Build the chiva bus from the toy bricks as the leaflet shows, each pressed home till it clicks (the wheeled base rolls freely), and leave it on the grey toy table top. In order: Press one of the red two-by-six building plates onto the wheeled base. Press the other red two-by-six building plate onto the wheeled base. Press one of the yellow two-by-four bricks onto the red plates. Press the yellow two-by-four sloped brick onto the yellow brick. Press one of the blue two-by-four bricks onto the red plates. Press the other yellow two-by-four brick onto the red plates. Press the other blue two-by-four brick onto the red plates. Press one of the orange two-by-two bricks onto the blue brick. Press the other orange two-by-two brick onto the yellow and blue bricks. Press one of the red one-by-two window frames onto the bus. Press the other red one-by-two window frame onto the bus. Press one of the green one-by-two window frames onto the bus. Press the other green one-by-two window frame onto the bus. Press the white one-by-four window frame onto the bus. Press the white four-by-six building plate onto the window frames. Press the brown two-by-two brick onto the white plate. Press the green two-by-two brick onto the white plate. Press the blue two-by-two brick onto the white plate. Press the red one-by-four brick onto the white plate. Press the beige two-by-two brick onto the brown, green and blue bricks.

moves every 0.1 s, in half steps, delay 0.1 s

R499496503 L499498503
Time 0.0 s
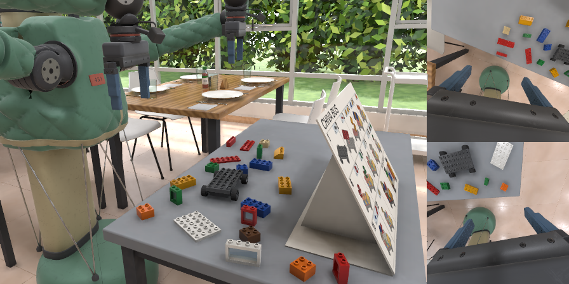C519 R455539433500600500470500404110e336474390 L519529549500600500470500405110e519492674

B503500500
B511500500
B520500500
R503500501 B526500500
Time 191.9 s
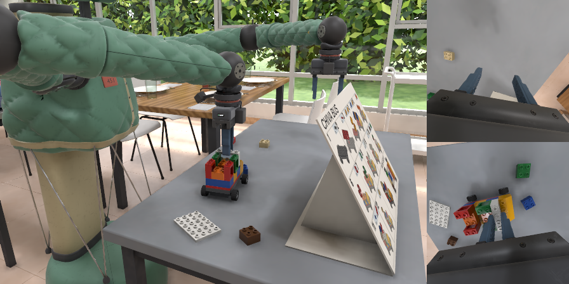C519 R508579459499600499533501595014e412500383 L595560531500600500594500467067e541510645

R498490501
R497488503
hold
hold
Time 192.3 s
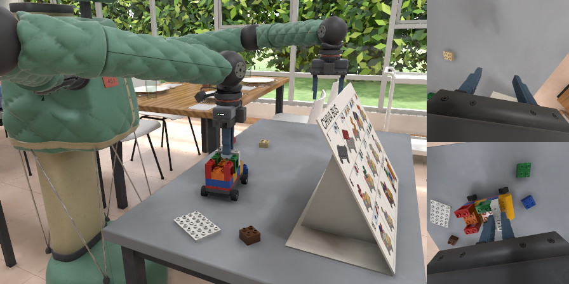C519 R509579458499600499533502594014e411500382 L595560530500600500594500467067e541510646

hold
hold
hold
hold
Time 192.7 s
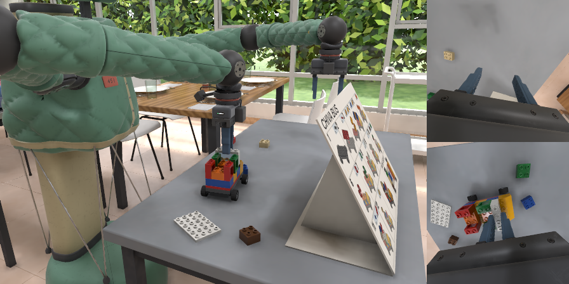C519 R508578458499600499533502594014e411500382 L595560530500600500594500467067e541510646

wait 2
R499500503
R499502503
R497504503
R496504502
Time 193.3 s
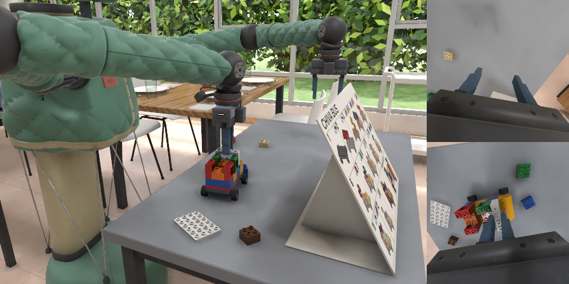C519 R508579459499600499533502594014e411500382 L595560530500600500594500467067e541510646

R498504501
R501504502
R501506502
R503508501
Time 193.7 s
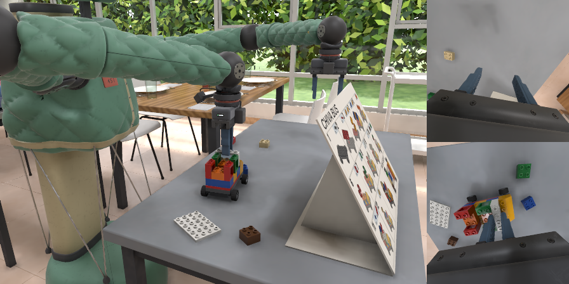C519 R508579459499600499533501595014e411500382 L595559531500600500594500467067e541510646

R502512499e515502504
R500518500
R498522501
R498518501
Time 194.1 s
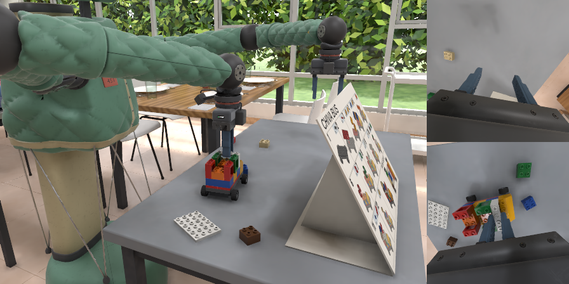C519 R509580459499600499533501595014e412500383 L595560531500600500594500467067e541510646

R498520501
hold
R497516499
R497514499
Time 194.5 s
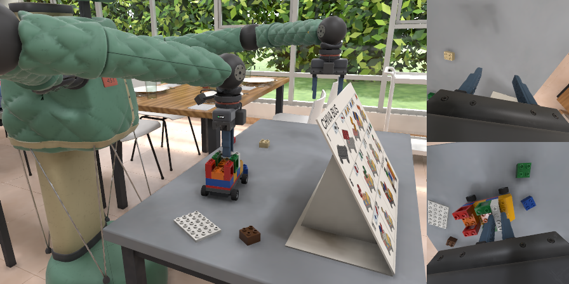C519 R509580459499600499533501595014e412500383 L595560531500600500594500467067e541510645

R498510501
R498508501
hold
hold
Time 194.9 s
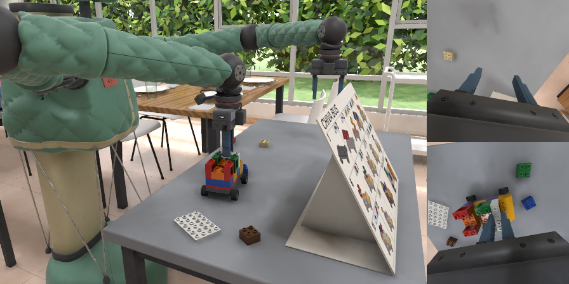C519 R509580459499600499533501595014e412500383 L595560530500600500594500467067e541510645

hold
hold
hold
hold
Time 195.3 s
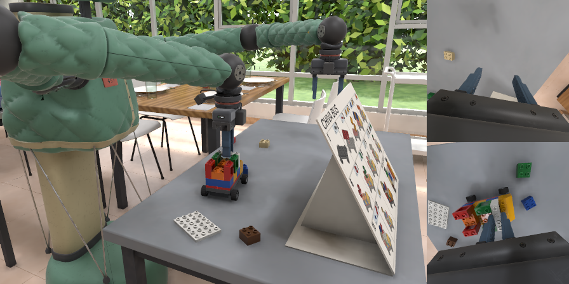C519 R509580459499600499533501595014e412500383 L595560531500600500594500467067e541510646

hold
hold
hold
hold
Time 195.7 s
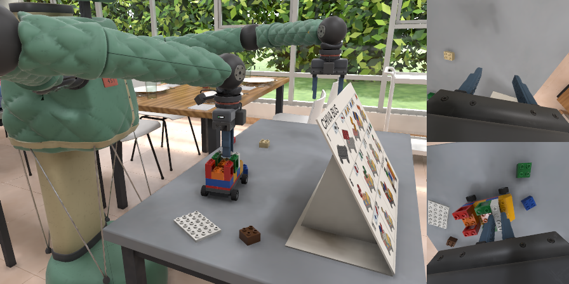C519 R509580459499600499533501595014e412500383 L595560531500600500594500467067e541510646

hold
hold
hold
hold
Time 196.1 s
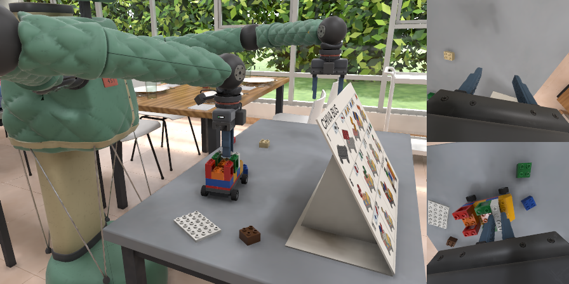C519 R509580459499600499533501595014e412500383 L595560531500600500594500467067e541510646

hold
R498510501498500501512
hold
hold
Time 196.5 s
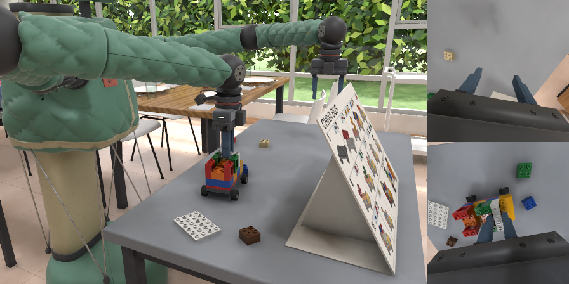C519 R509581458499600499533502595026e412500383 L595560530500600500594500467067e541510646

R497498503500500500500
hold
hold
hold
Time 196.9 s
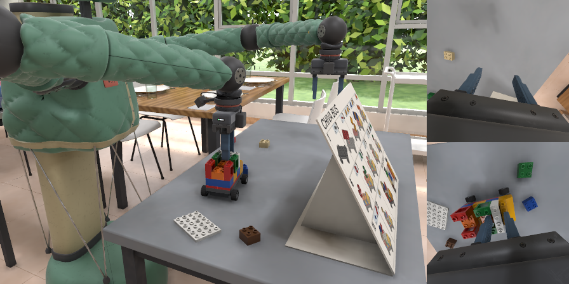C519 R508582459499600499533502595026e412501383 L595559531500600500594500467067e541510646

hold
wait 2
R499488503
R499478503
R498464501
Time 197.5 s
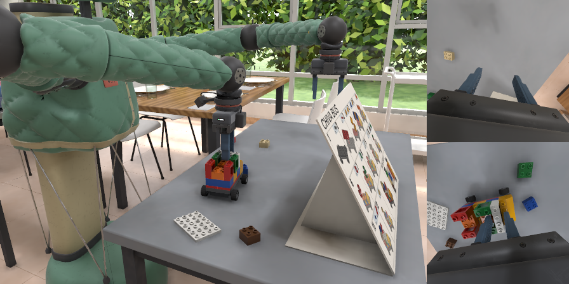C519 R508582459499600499533502595026e412501383 L595560530500600500594500467067e541510646

R497458497500502500540
R487464471500508500540e475494494
R476480441500518500540e452504486
R466490419499524498538
